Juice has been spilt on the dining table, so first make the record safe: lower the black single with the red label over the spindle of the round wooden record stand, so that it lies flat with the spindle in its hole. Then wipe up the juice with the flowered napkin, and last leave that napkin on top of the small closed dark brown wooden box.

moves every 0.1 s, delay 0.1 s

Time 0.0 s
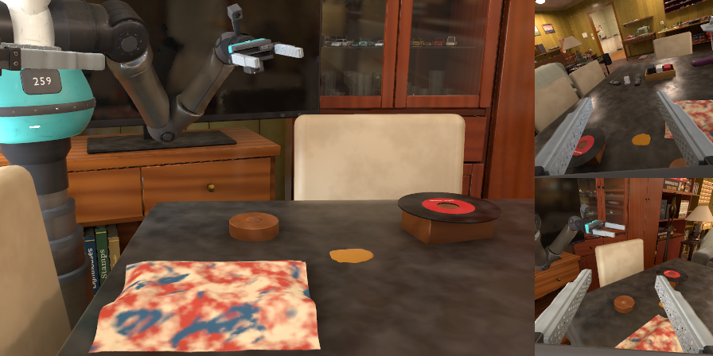C515 R443500408561507579578509438080e358525399 L503503491543508410411518459080e434545568

hold
L503502500501500499500
L507506500503500496497
L512512500505500493500
L516516500507500490497
L521520500508499488500
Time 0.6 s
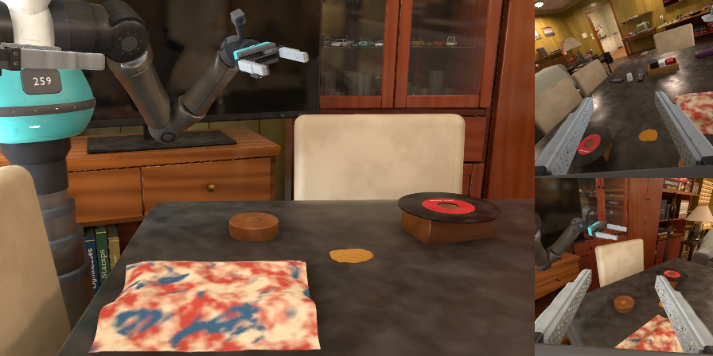C515 R443500408561507579578509438080e358524399 L507507491543509410412527460074e435546567

L524523500509499486497
L525524501510499486500
L525524501511499486497
L526524501511499485500
L526524500511500485497
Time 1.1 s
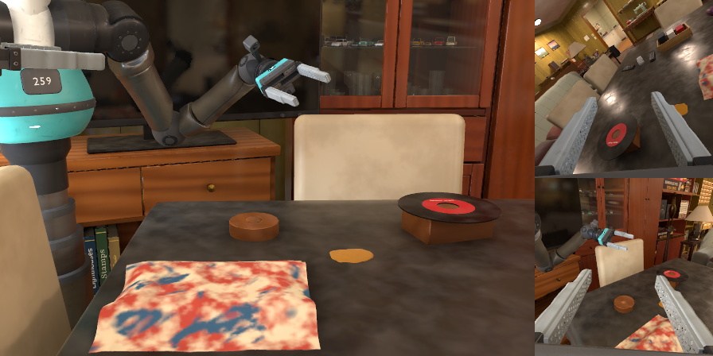C515 R443500408561507579578508438080e358525399 L520519491547513413423555467068e438547564

L526524500511500485500
L526524501511499485497
L525524501511499485500
L525524501511499485497
L526524501511499485500
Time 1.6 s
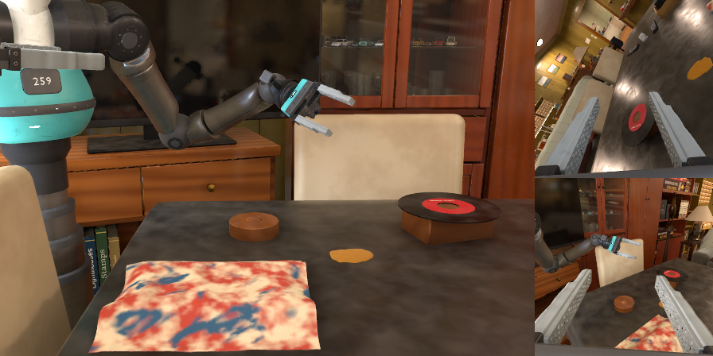C515 R443500408561507579578508438080e358525399 L533531491551516416442579480059e443548560

L526524501511499485497
L526523501511499485500
L525523501511500486497
L525524501511500486500
L525524501511499485497
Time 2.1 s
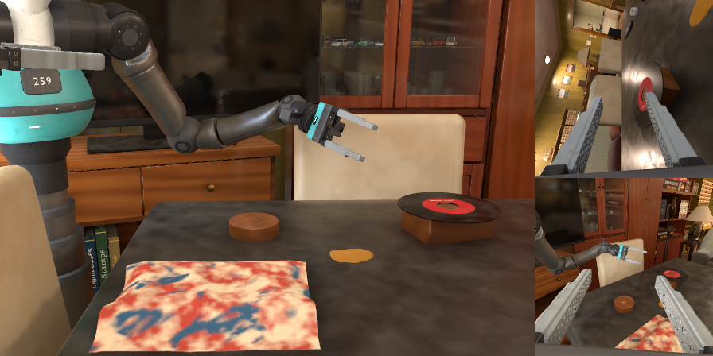C515 R443500408561507579578509438080e358525399 L547544492556517419466594496053e449550555

L524522501510499486500
L521519501509499488500
L516515501507500491500
L511511500505500493500
L507506500503500496500
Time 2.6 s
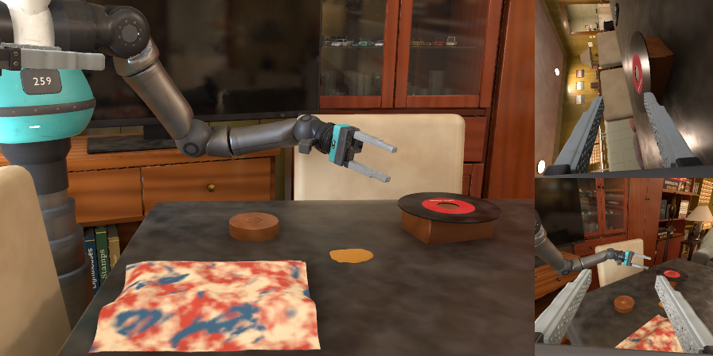C515 R443500408561507579578509438080e358525399 L558554492560516422488599511050e455550547

hold
hold
L500501500
L502505498499500499500
L504509495498500498500
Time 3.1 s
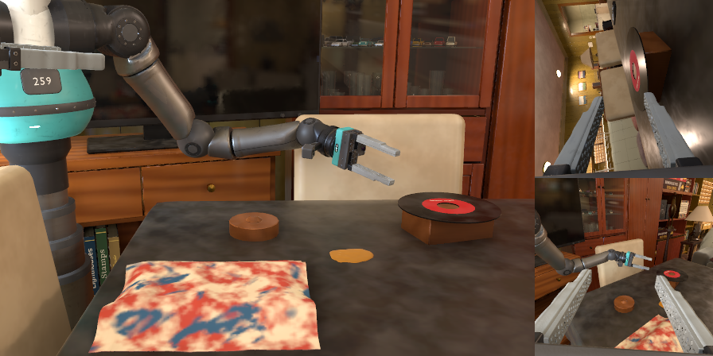C515 R443500408561507579578508438080e358524399 L560555492561515422491599512050e456550546

L506514491497501498500
L508517487496502498497
L510516485497501497500
L511512484498500498500
L511507484
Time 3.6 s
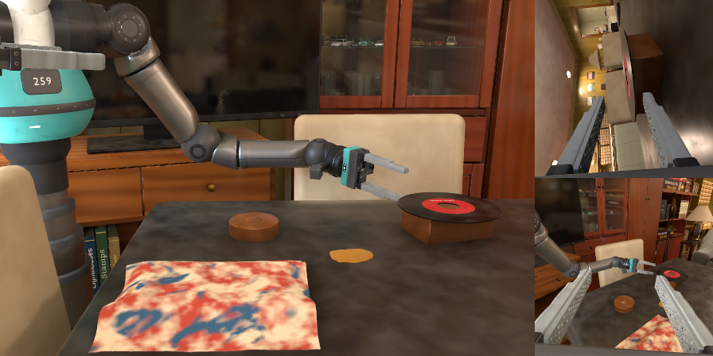C515 R443500408561507579578509438080e358525399 L564563486560508420496600507047e460551537

L511503485499500500497
L509501489500500500500
L506501493
L503501497
L501500498
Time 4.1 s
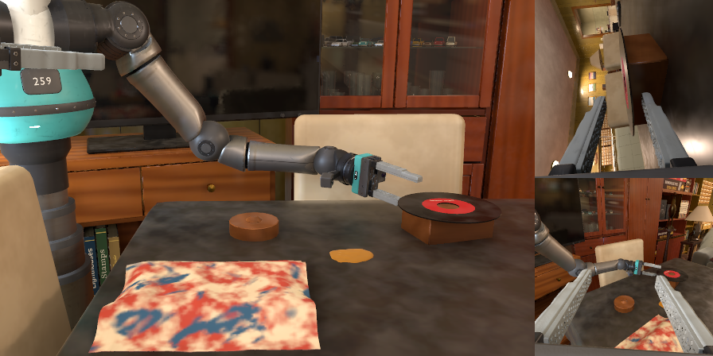C515 R443500408561507579578509438080e358525399 L569564479560507420496600506044e466548530

hold
L500500500500500500460
L500500500500500500460
L500500500500500500460
L500500500500500500467
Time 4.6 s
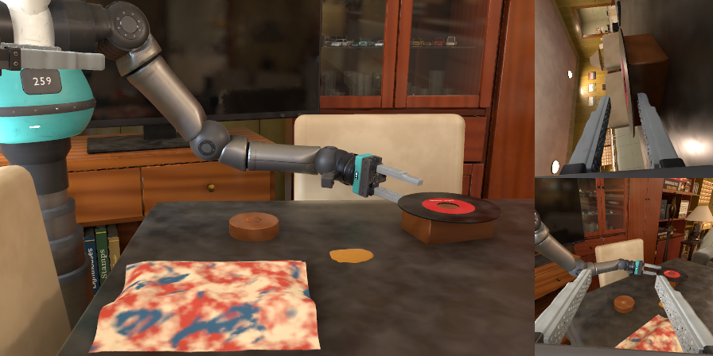C515 R443500408561507579578509438080e358525399 L569564479560507420496600506023e466548530

hold
hold
hold
hold
hold
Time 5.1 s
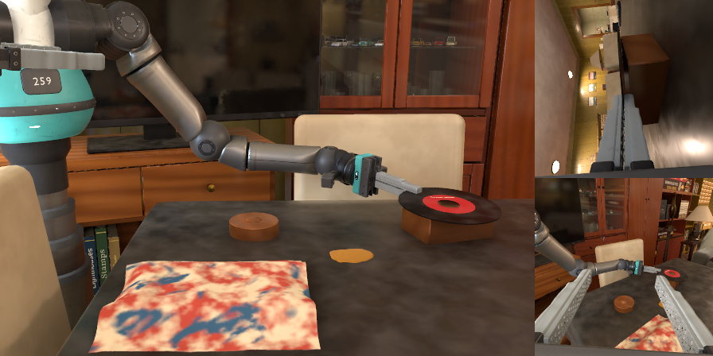C515 R443500408561507579578508438080e358525399 L569564479560507420496600506001e466548530

hold
L498496500
L496490501500501500500
L491485501500502500500
L484484500500502500500
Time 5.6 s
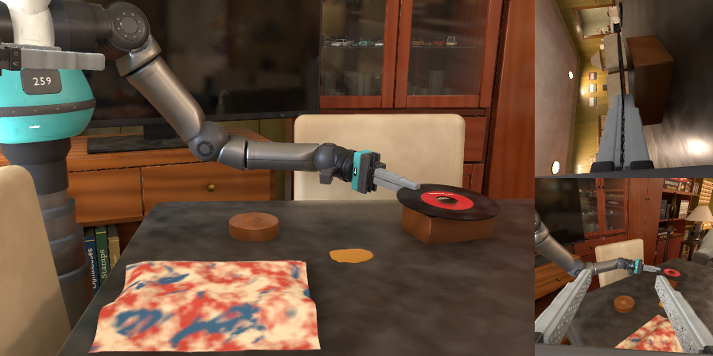C515 R443500408561507579578509438080e358525399 L567561479559507420496600506001e465549531

L473486499501503500500
L463489500501505500500
L454494501501507500500
L448499501500508501500
L444501501500509501500
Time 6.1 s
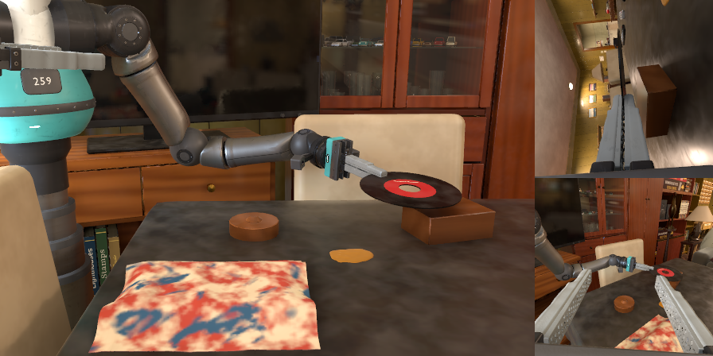C515 R443500408561507579578509438080e358524399 L546556480551510414495600508001e449555543

L443502501501509500500
L443502501501509500500
L444502501501509500500
L444502501501509500500
L445503501501508501500e462496515
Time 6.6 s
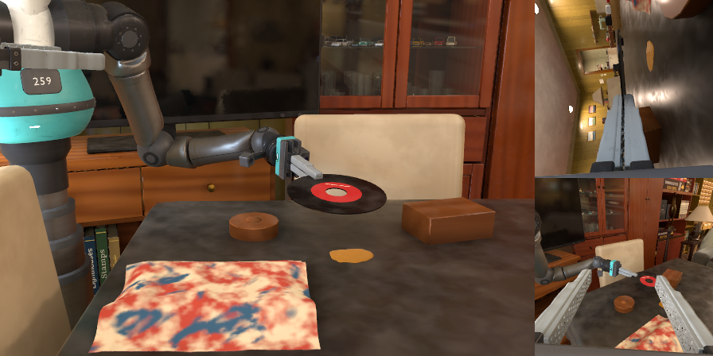C515 R443500408561507579578509438080e358524399 L515557481537512408496599512001e428557551

L449504501501507501500e463494512
L453505501500506500500e464494507
L460506501500504500500
L467506501500503500500
L476504500500503500500
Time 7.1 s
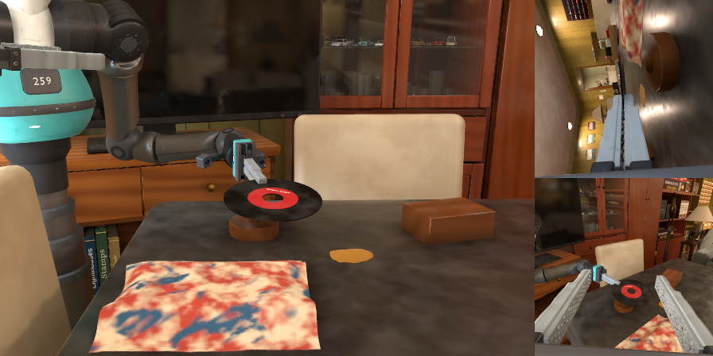C515 R443500408561507579578508438080e358524399 L493560481529514405496599513001e412554555

L484503500
L493502500
hold
L500500500
L500500500
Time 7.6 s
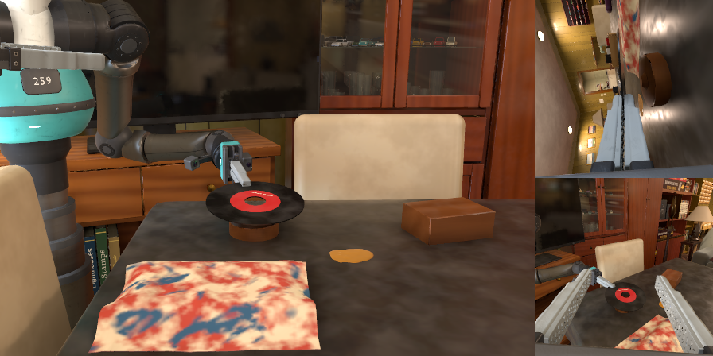C515 R443500408561507579578509438080e358524399 L488561481527514405497599513001e406552555

hold
L500502500
L500505501
L499509501
L499511501
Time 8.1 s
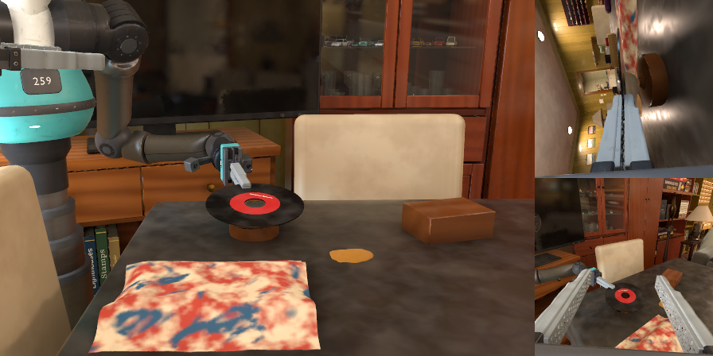C515 R443500408561507579578509438080e358524399 L488562482527514405497599513001e406553555

L499511502
L499511502
L499509501
L499506501
L500503501
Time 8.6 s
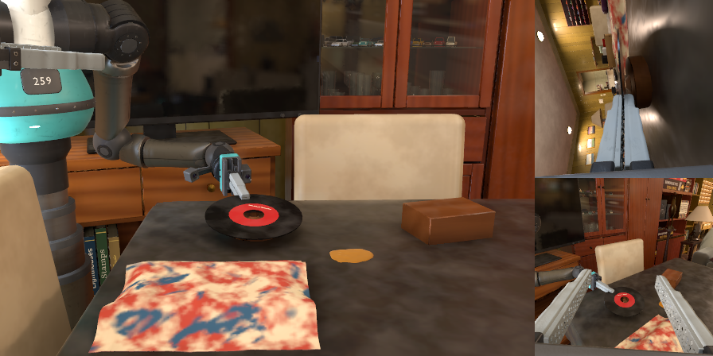C515 R443500408561507579578509438080e358524399 L487568482527514405497599513001e405553553

hold
L500500500
hold
L500500500500500500540
L500500500500500500540
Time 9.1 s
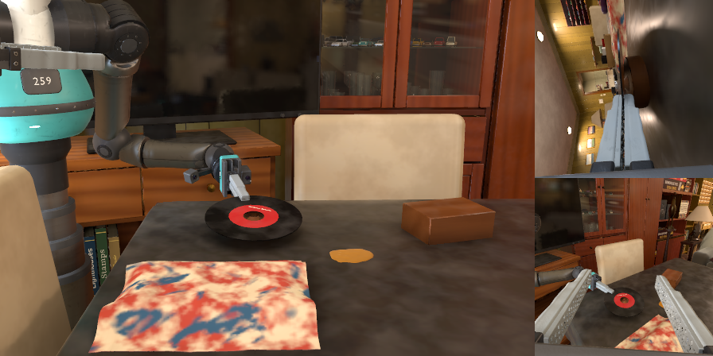C515 R443500408561507579578509438080e358524399 L487568483527514405497599513001e405553553

L500500500500500500540
L500500500500500500539
hold
hold
hold
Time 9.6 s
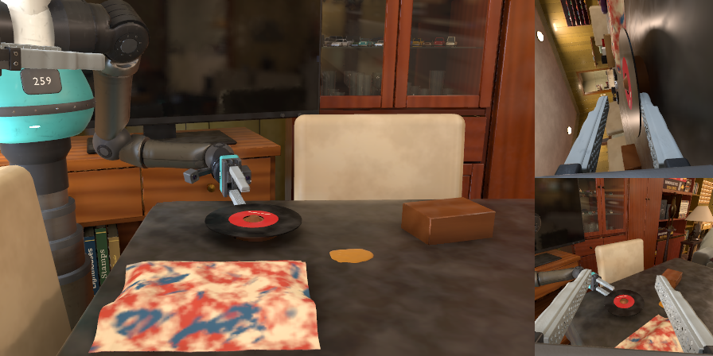C515 R443500408561507579578509438080e358524399 L487568482527514405497599513042e405553553

hold
L500500501
L499500505
L497500511
L495500516
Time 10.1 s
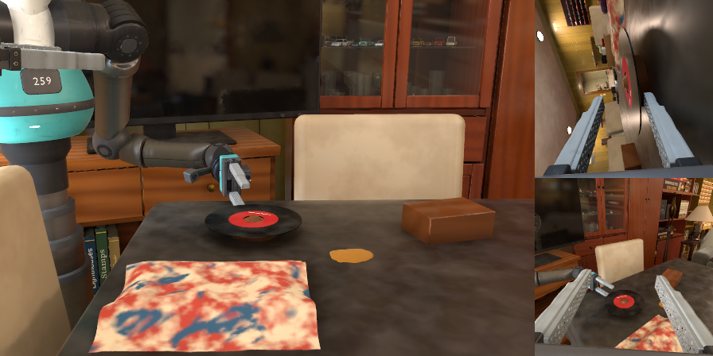C515 R443500408561507579578509438080e358524399 L487568484527514405497599513049e405553554

L494500519
L495500517
L497500512
L498500507
hold
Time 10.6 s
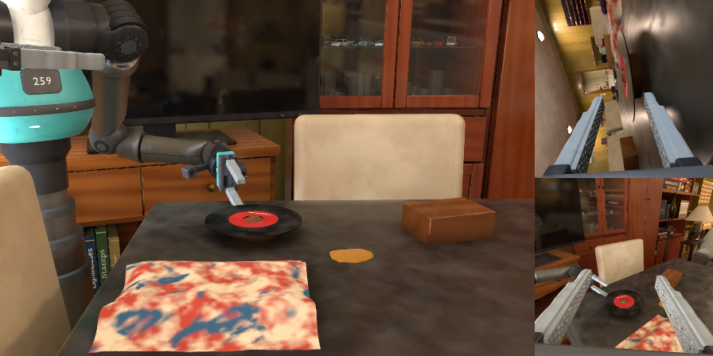C515 R443500408561507579578509438080e358524399 L484568492527514405497599513049e402550557

hold
hold
L501493499499500503500
L501485498499499507500
L501478497498499510500
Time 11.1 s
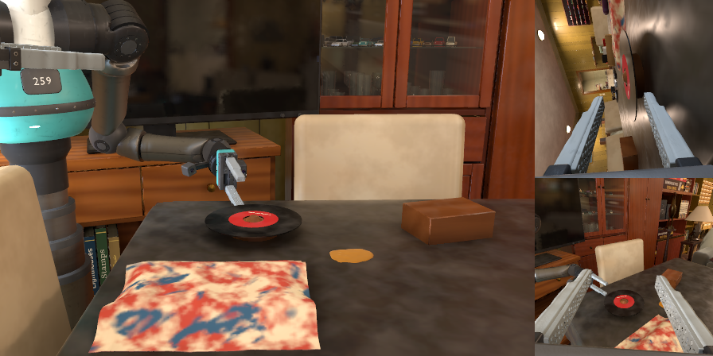C515 R443500408561507579578509438080e358524399 L484566492527514405493599512049e402550557

L501474494497498513500
L502474489497498516500
L503478483497498518504
L504485477498497518500
L504491472498497518506
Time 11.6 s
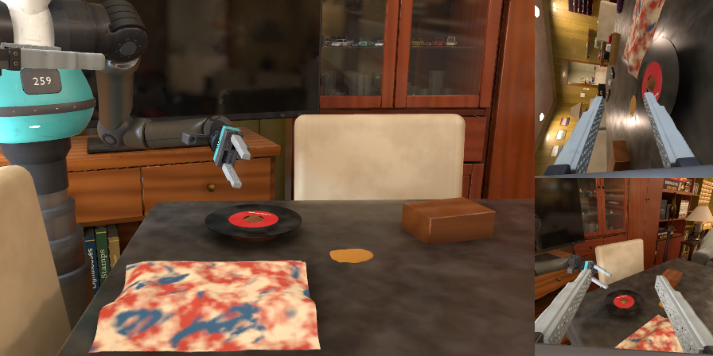C515 R443500408561507579578508438080e358524399 L486554485526518405463593508053e407547564

L504494468498497518500
L505497467499497519500
L505498467499497519500e526509493
L504498467499496519506e525512487
L503498466500496518500e524513483
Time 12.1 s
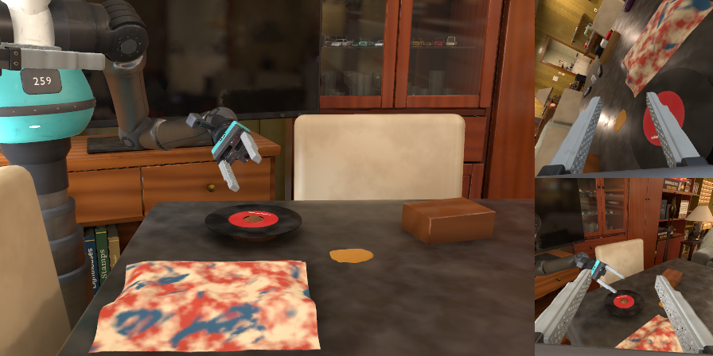C515 R443500408561507579578508438080e358524399 L488552469524524406436577504060e418549564

L502499466502496518505e524514478
L499501466504495518500
L497502466505495517505
L497502466506494517500
L498503466507494517505
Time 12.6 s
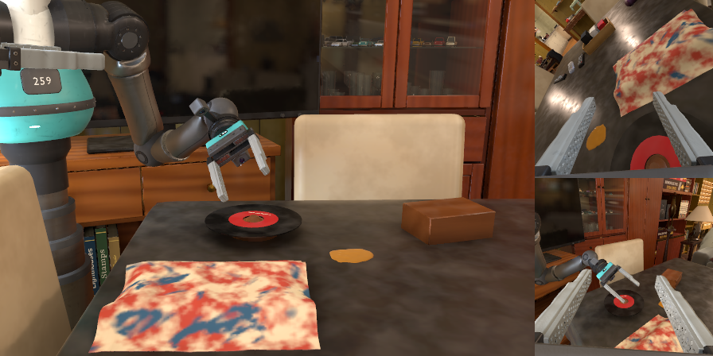C515 R443500408561507579578508438080e358524399 L488552449522539411414550501072e432558546

L497503466508494516500
L496504466508494516503
L495505467508493515500
L494506467510493514500
L492507468511493513500
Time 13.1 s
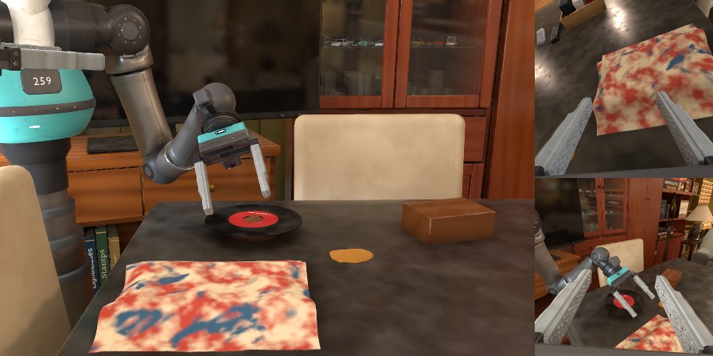C515 R443500408561507579578509438080e358524399 L486554433519556419404527496080e440561526

L492508469512493512500
L491510470513493512500e501491448
L491509470513492511500e495488447
L491508472511493510500e492487452
L492507477510494508500e492486460
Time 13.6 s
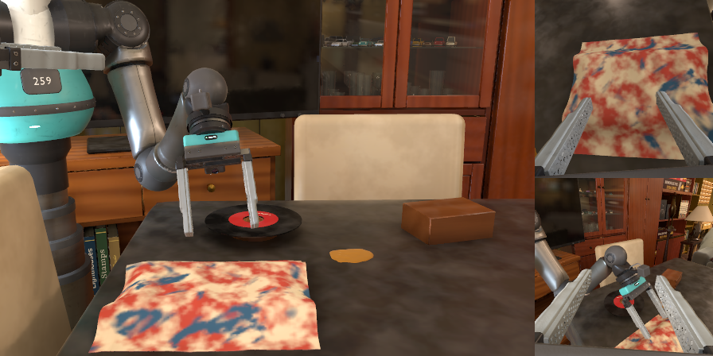C515 R443500408561507579578509438080e358524399 L481558416514576437401507486080e443557499

L494506483508496506500e495488472
L495503488505497504500
hold
L500500498
L501500500
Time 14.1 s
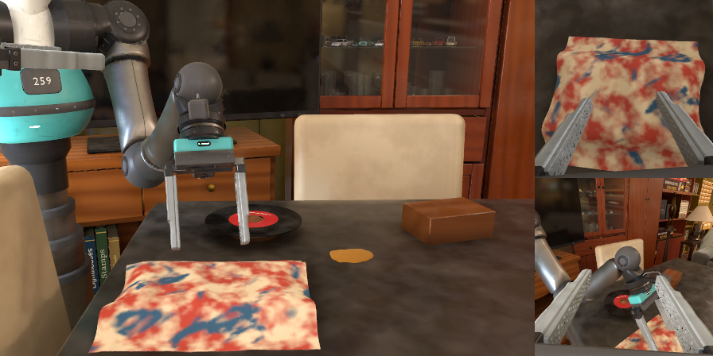C515 R443500408561507579578508438080e358524399 L479560409511583446402500480080e441552486

hold
L500501500
L501506497
L501512494
L502518491
